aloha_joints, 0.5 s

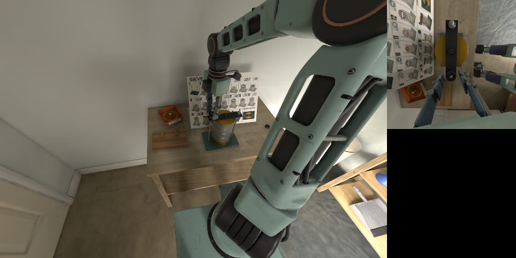R joints 50 21 53 108 -20 60 -95, 462 -46 234, 0 0 -100, -96 -29 0, 43. Torso joints 340. Base. Head -10 50. Camera -4 122 692, 63 -11 -77, -17 -98 0
[0.874, 0.373, 0.930, 1.893, -0.346, 1.047, -1.664, 0.31, 0.340, 0.000, 0.000, 0.000, -0.174, 0.872]

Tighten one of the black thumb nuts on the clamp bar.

[1.036, 0.489, 1.177, 1.895, -0.510, 1.104, -2.543, 0.12, 0.340, 0.000, 0.000, 0.000, -0.175, 0.872]
